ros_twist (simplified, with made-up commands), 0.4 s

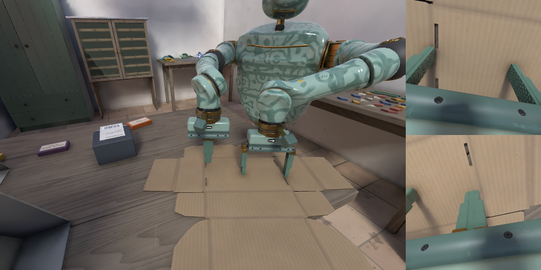R 695 -3 46, 9 4 -100, 54 -84 1, 0. L 623 147 16, 10 6 -99, 49 -87 0, 110. Base. Camera 1064 240 365, -72 -50 -48, -57 82 -1

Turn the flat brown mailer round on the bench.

right_twist: {linear: {x: -0.053, y: -0.026, z: -0.001}, angular: {x: 0.01, y: -0.03, z: 0.02}}
right_gripper: {position: 0.000}
left_twist: {linear: {x: 0.000, y: 0.000, z: 0.000}, angular: {x: 0.00, y: 0.00, z: 0.00}}
left_gripper: {position: 0.110}
cmd_vel: {linear: {x: 0.000, y: 0.000}, angular: {z: 0.000}}
